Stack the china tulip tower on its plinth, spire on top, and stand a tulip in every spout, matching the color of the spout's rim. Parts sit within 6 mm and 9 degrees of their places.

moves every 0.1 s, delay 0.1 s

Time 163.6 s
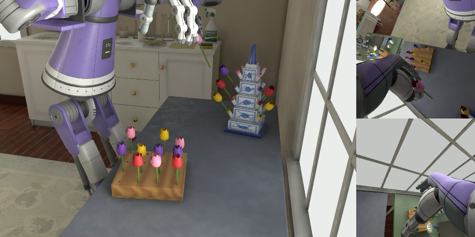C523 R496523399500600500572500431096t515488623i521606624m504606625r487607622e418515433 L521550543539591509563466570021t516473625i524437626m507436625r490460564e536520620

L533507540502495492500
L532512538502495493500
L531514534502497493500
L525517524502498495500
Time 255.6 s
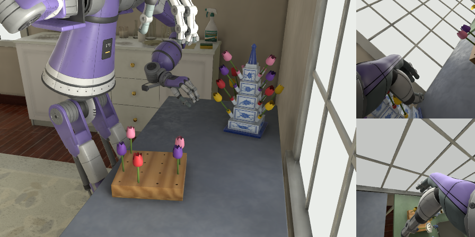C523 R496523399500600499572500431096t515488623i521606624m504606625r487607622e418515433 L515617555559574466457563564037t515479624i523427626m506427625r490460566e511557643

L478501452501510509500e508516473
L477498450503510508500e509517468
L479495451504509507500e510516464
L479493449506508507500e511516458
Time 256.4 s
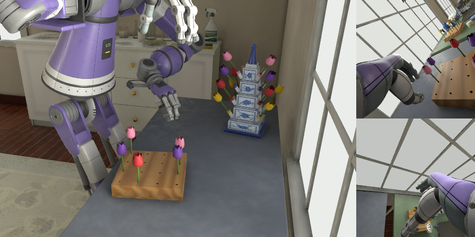C523 R496523399500600499572500431096t515488623i521606624m504606625r487607622e418515433 L495614513531588465463545581037t515479624i523427626m506427625r490460566e518570612

L480492450507508506500e503500446
L479492449507508507500e501497445
L480493450506508507500e499494446
L480492449506508507500e496491447
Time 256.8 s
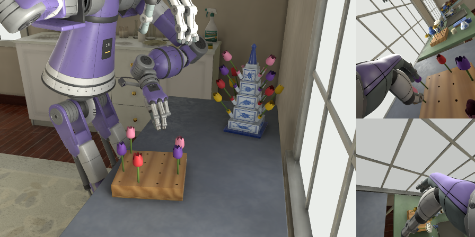C523 R496523399500600499572500431096t515488623i521606624m504606625r487607622e418515433 L486611491519594471470533589037t515479624i523427626m506427625r490460566e519571588

L480492449507508506500e492488447
L481495452506507506500e489487452
L482498454506507506500e487488456
L486503464504505505500e487492468
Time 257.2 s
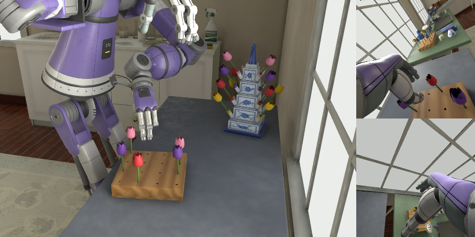C523 R496523399500600499572499431096t515488623i521606624m504606625r487607622e418515433 L477609470508598479478522595037t515479624i523427626m506427625r490460566e516566566

L492508478502503503500e488501483
L496509490e490506495
Le495506500
L501501500
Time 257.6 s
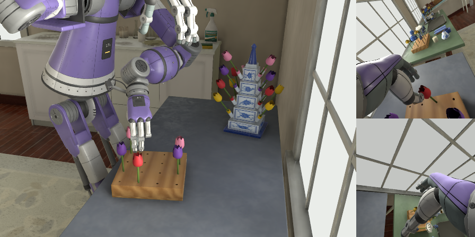C523 R496523399500600499572500431096t515488623i521606624m504606625r487607622e418515433 L473612462503598483481518597037t515479624i523427626m506427625r490460566e511565557

L501501501500500500500
hold
L500500500
L500503500
L500509499e494507503
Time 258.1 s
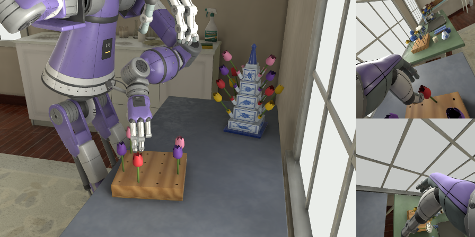C523 R496523399500600499572500431096t515488623i521606624m504606625r487607622e418515433 L473612462503598482481518597037t515479624i523427626m506427625r490460566e510566557

L501515499e489514505
L500520499e488515505
L500521499501500500500e491511503
L500516499
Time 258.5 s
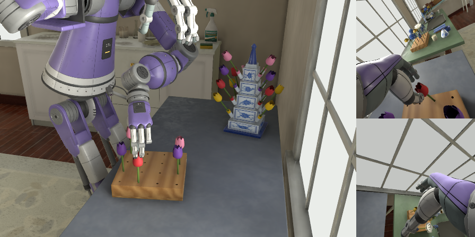C523 R496523399500600500572500431096t515488623i521606624m504606625r487607622e418515433 L474618462503598483481518597037t515479624i523427626m506427625r490460566e507570559

L500510500
L500505500
hold
hold
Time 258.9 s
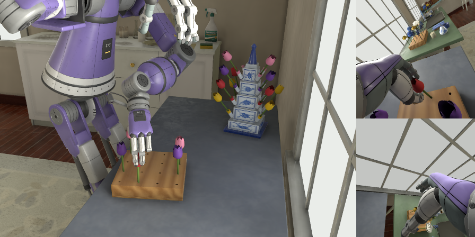C523 R496523399500600499572500431096t515488623i521606624m504606625r487607622e418515433 L474623461503599483481517597037t515479624i523427626m506427625r490460566e505572559

Lt500495500i500506500m500505500
Lt500490500i500511500m500510500
Lt500498500i500501500m500501500
Lt501500500i500502500m500501500
Lt500499499i500503499m500501499
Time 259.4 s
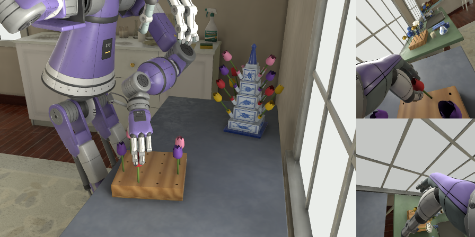C523 R496523399500600499572500431096t515488623i521606624m504606625r487607622e418515433 L474622461503599483481517597026t515474624i524433626m506433625r490460566e505572559

Lt500498500m500503500r500500499
hold
hold
Lr500500499
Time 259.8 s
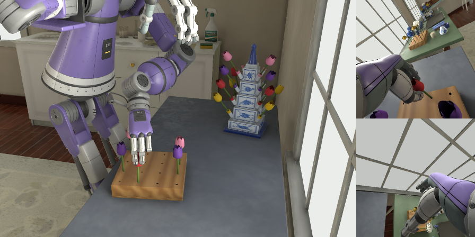C523 R496523399500600499572500431096t515488623i521606624m504606625r487607622e418515433 L474622461503599483481517597025t515475625i524435625m506434625r490460564e505572559

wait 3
L500496500
L500490500t501498500
L500482500
L500475500
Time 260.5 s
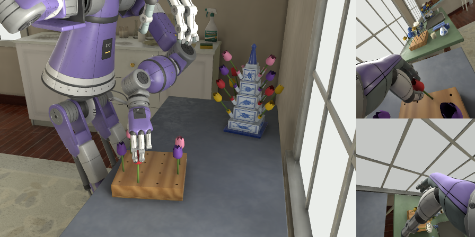C523 R496523399500600500572500431096t515488623i521606624m504606625r487607622e418515433 L474620461503599483481517597025t515474625i524435625m506434625r490460564e506572559

L500474500
L500480500t500498499
L500487500e505493497
hold
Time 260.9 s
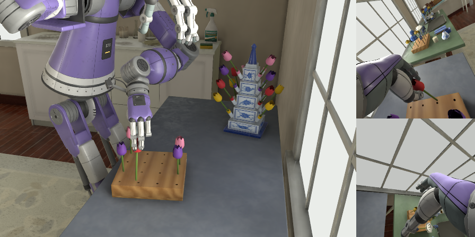C523 R496523399500600500572500431096t515488623i521606624m504606625r487607622e418515433 L474610461503599483481517597025t515474624i524435625m506434625r490460564e508569558

hold
hold
hold
L500491500
L501481500
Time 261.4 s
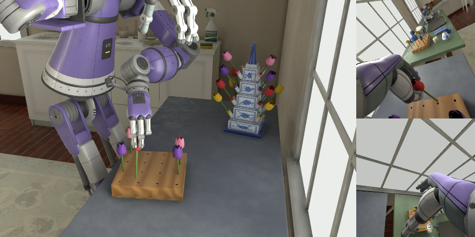C523 R496523399500600500572500431096t515488623i521606624m504606625r487607622e418515433 L474609462503599483481517597024t515474624i524435625m506434625r490460564e509568557

L506468505500499500500
L513462512500497501500
L524465522500495502500e523487516
L532474531501493503500e526489526
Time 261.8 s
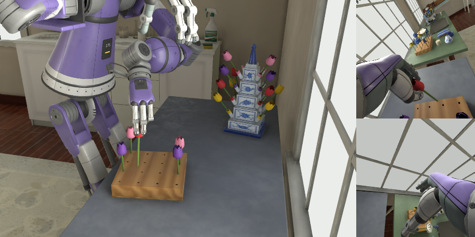C523 R496523399500600500572500431096t515488623i521606624m504606625r487607622e418515433 L476597464503599483479517596024t515474624i524435625m506434625r490460564e513564558

L537479536501491503500e525491534
L539482537501491503500e522492538
L539483537501491503500e520492539
L539484537501491503500e518491540
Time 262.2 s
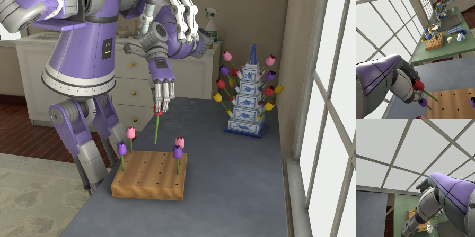C523 R496523399500600500572499431096t515488623i521606624m504606625r487607622e418515433 L491587478501599484467516593024t515474624i524435625m506434625r490460564e523560571

L540483538501490503500e516489541
L539482537501490503500e514487541
L539483538501491503500e512485542
L539483537501491503500e509484542
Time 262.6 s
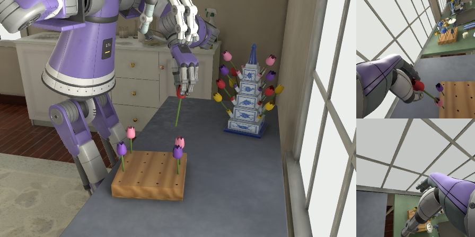C523 R496523399500600500572500431096t515488623i521606624m504606625r487607622e418515433 L508580494499599484454513588024t515474624i524435625m506434625r490460564e530556588

L539483537501490504500e506483542
L537483536501491504500
L539483537501491503500
L539482537501491503500
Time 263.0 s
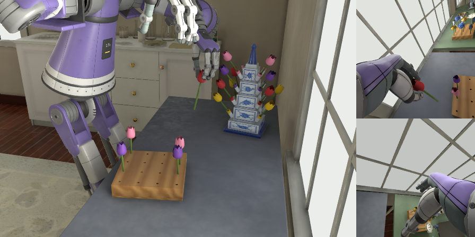C523 R496523399500600500572500431096t515488623i521606624m504606625r487607622e418515433 L524573509495599485442509581024t515474624i524435625m506434625r490460564e533549607

L539482538501490503500
L538483538501490503500
L539483537501490503500
L539482537501491503500
